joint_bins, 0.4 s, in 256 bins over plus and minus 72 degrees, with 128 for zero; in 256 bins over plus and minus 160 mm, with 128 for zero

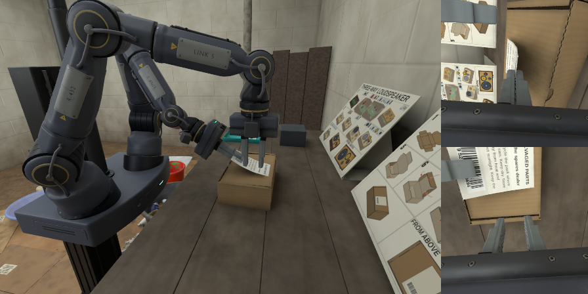R joints -32 41 -18 71 -8 76 -68, 538 -80 988, 0 0 -100, 100 -5 0, 28. L joints -77 42 -44 124 -122 26 65, 483 0 963, 87 -5 -50, -50 3 -87, 0. Torso joints 459. Base. Camera 582 -580 1219, -23 90 -36, 97 24 -3

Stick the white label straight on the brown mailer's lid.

122 143 132 121 130 123 139 65 132 130 133 130 123 133 135 0 128 128 128 128
